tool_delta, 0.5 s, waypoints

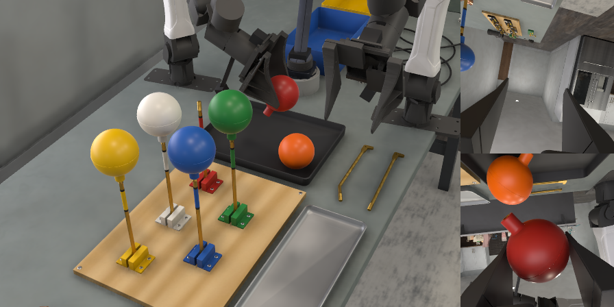R 72 697 1117, 80 46 -38, 39 8 92, 74. L 166 573 837, -46 40 -79, 87 1 -50, 75. Camera 842, -3 60 80, 100 4 0

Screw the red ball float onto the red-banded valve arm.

R472441437513477526495 L500500500500500500499
